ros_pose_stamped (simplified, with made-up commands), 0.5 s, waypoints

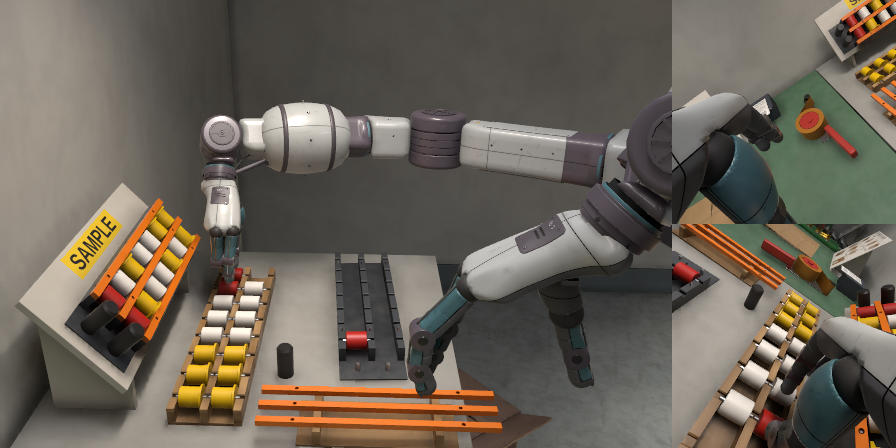R 908 -247 81, -1 2 -100, -3 100 2, 20, tips 22 30 153, 23 86 154, 9 54 92. L 521 398 335, 0 0 -100, -100 0 0, 119, tips 22 14 152, 30 -130 154, 6 -130 154. Base. Camera 654 929 726, 4 -91 -42, -100 -4 0
right_pose: {position: {x: 0.9084, y: -0.2471, z: 0.0812}, orientation: {x: 0.017, y: -1.000, z: -0.009, w: 0.006}}
right_gripper: {position: 0.0199}
right_thumb: {thumb_x: 0.0218, thumb_y: 0.0301, thumb_z: 0.1530}
right_index: {index_x: 0.0226, index_y: 0.0863, index_z: 0.1543}
right_middle: {middle_x: 0.0089, middle_y: 0.0545, middle_z: 0.0923}
left_pose: {position: {x: 0.5210, y: 0.3980, z: 0.3345}, orientation: {x: 0.707, y: -0.707, z: -0.001, w: 0.000}}
left_gripper: {position: 0.1190}
left_thumb: {thumb_x: 0.0215, thumb_y: 0.0136, thumb_z: 0.1519}
left_index: {index_x: 0.0299, index_y: -0.1296, index_z: 0.1536}
left_middle: {middle_x: 0.0058, middle_y: -0.1301, middle_z: 0.1545}
base: {forward: 0.0000, left: 0.0000, turn_left: 0.000}

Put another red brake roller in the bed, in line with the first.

right_pose: {position: {x: 0.9161, y: -0.2530, z: 0.0772}, orientation: {x: 0.017, y: -1.000, z: 0.002, w: 0.002}}
right_gripper: {position: 0.0203}
right_thumb: {thumb_x: 0.0212, thumb_y: 0.0294, thumb_z: 0.1530}
right_index: {index_x: 0.0225, index_y: 0.0862, index_z: 0.1542}
right_middle: {middle_x: 0.0088, middle_y: 0.0547, middle_z: 0.0922}
left_pose: {position: {x: 0.5202, y: 0.3980, z: 0.3346}, orientation: {x: 0.707, y: -0.707, z: 0.000, w: 0.001}}
base: {forward: 0.0001, left: -0.0001, turn_left: 0.000}
